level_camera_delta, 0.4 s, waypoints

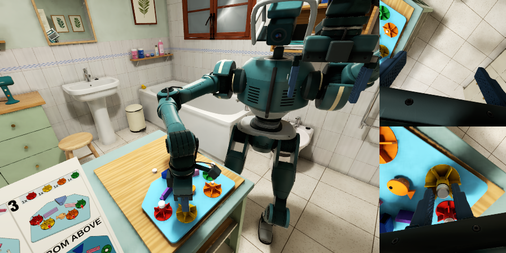R -33 448 355, 0 100 0, -1 0 -100, 29. L 295 144 394, 0 100 0, 90 0 -43, 110. Base. Camera 527, -2 48 88, 100 5 0

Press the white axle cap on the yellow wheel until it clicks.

R500489500500500500500 L500500500
